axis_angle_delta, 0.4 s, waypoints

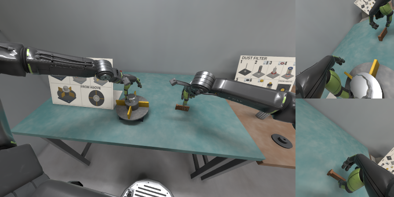R 544 -101 83, 0 0 -100, 100 -4 0, 35, tips 15 22 124, 24 71 125, 6 72 125, -10 40 66, -22 39 60. L 531 199 112, 11 -5 -99, -90 42 -12, 96, tips 20 14 121, 24 -106 124, 6 -106 125, -10 -40 66, -21 -39 60. Base. Head 12 43. Camera 102 19 480, 72 15 -68, 21 -98 0

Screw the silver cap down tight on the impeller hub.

right position: 0.0 -0.1 0.0; rotation: 1.00 -0.01 -0.09 0.1; thumb: 0.0 0.0 0.0; index: 0.0 0.0 0.0; middle: 0.0 0.0 0.0; ring: 0.0 0.0 0.0; little: 0.0 0.0 0.0
left position: -2.9 2.1 1.5; rotation: 0.10 0.23 0.97 13.5; gripper: 7.5; thumb: -0.5 -1.6 0.4; index: 0.0 1.3 0.1; middle: 0.0 1.6 0.0; ring: 0.0 -0.1 0.0; little: 0.1 0.0 0.0
base: 0.0 0.0 0.0
